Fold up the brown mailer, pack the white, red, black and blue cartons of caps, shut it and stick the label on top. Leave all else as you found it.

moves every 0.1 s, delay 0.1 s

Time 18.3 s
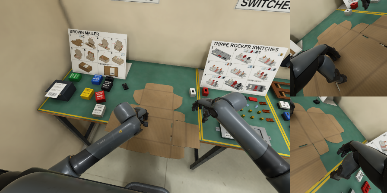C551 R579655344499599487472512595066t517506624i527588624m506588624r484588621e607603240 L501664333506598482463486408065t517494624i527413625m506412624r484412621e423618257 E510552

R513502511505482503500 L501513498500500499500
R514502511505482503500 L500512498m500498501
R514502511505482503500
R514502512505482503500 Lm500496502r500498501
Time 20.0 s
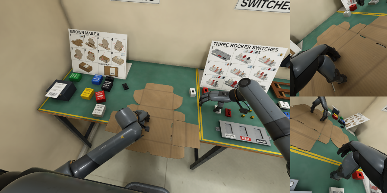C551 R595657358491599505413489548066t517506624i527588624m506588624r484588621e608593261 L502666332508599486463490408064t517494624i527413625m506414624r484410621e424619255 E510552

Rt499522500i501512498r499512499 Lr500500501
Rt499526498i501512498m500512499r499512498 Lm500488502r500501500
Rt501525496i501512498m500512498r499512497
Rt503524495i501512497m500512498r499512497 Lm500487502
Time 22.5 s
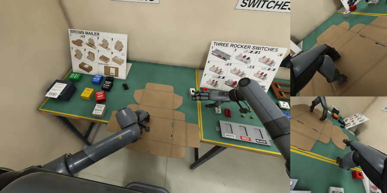C551 R595657358491599505413489548073t521557616i533644595m506649605r478644597e608593262 L503666332508599486463490408066t517494624i527413625m506412625r484412621e418615262 E510552

Rm500503498
Rm500502498
hold
hold
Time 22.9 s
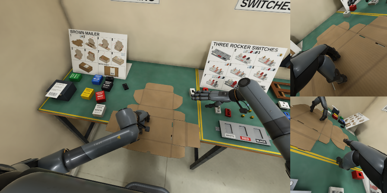C551 R595658358491599505413489548075t521557616i534645594m506652602r478644597e608593262 L503666332508599486463490408066t517494624i527413625m506412625r484412621e415612266 E510552

R500501502 L499514499502500499500
R500501501 L499516498508499497500
R501500500 L498516497510499496500m500485501
R501500500 L497514497511500496500m500488501
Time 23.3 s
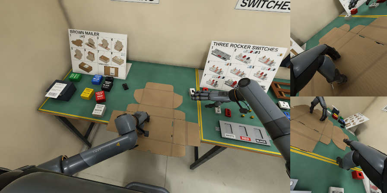C551 R595657358491599505413489548075t521557616i534645594m506653602r478644597e608594262 L503668332512599497464502407068t517494624i527413625m506407625r484412621e414613261 E510552

Ri500501499 L497513498513500497500t500499500m500493499
R500501501 L497513498515500497500t500492500i500504500m500506499
R500500501 L497514498515500497500t501482500i499509500m500511499
R500500501 L497514498516500497500t501473498i499513500m500514500e514506463
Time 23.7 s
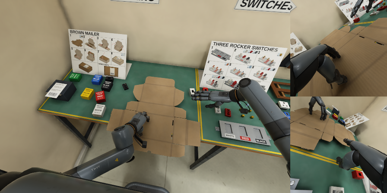C551 R595657357491599505413489548076t521557616i534646593m506653602r478644597e608594261 L503667331518597518464524410072t517496623i527415625m506399624r484412621e414614249 E510552

R500500501 L497514500516500497500t501475499i499508500e521506460
Ri500499501 L498514502515500497500t501482499i500501500e531506458
L498514504512500498500t501493500i501495500m500510500e534505463
R500503503i500499501 L498516505508500499500t501497500i501493500m500508500e531504473
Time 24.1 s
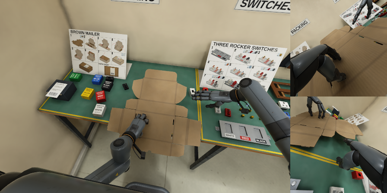C551 R595656357491599506413489548075t521557616i534645594m506653602r478644597e609594261 L503667330522589540466545417055t516487624i526423625m506407624r484412621e421616234 E510552

R498504503i500498502 L498516506t501501500i501494500m500507500e521503487
R496507504 Lt501502500i500495500m500506501e511503498
R488514508500499501500 Lt501505501m500505501
R480521511500498502500 Lt501506501i500498500
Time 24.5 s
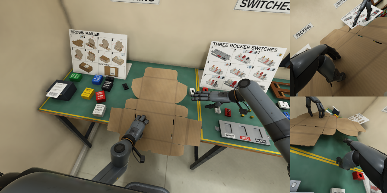C551 R592658358490599506413488548074t521557616i533643596m506653602r478644597e608595262 L502667330523587545466550420057t516485623i527415625m506408624r484412621e428616225 E510552

R471524515501497502500 L499514510498500500500t501507501i500498500
R464523518501497502500 L499513511496500500500
R459518519500496502500 L499512512492500501500t501508501m500504501
R460514519500495501500 L499512512487500502500i500499500
